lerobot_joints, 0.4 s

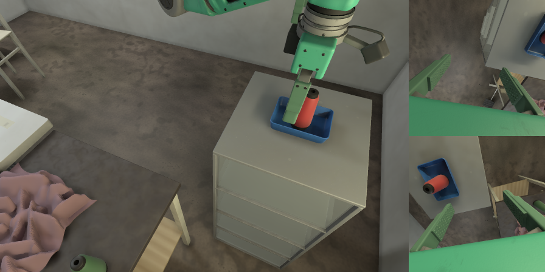R joints 24 -19 65 72 105 164 81, 400 -417 404, 0 0 -100, 0 -100 0, 104. L joints -36 -38 83 66 56 -143 92, 330 -5 378, 0 0 -100, 0 -100 0, 104. Torso joints 462. Camera 392 -799 728, -28 54 -79, 91 42 -3
{"right_j1.pos": 24.4, "right_j2.pos": -19.1, "right_j3.pos": 65.4, "right_j4.pos": 71.8, "right_j5.pos": 105.4, "right_j6.pos": 164.5, "right_j7.pos": 80.9, "right_grip.pos": 100, "left_j1.pos": -36.1, "left_j2.pos": -37.6, "left_j3.pos": 82.6, "left_j4.pos": 65.5, "left_j5.pos": 56.2, "left_j6.pos": -143.0, "left_j7.pos": 92.3, "left_grip.pos": 100, "t1.pos": 461.9}

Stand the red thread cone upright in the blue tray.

{"right_j1.pos": 24.6, "right_j2.pos": -18.9, "right_j3.pos": 65.2, "right_j4.pos": 71.8, "right_j5.pos": 105.4, "right_j6.pos": 164.2, "right_j7.pos": 80.9, "right_grip.pos": 100, "left_j1.pos": -36.1, "left_j2.pos": -37.6, "left_j3.pos": 82.6, "left_j4.pos": 65.4, "left_j5.pos": 56.2, "left_j6.pos": -143.0, "left_j7.pos": 92.3, "left_grip.pos": 100, "t1.pos": 461.9}
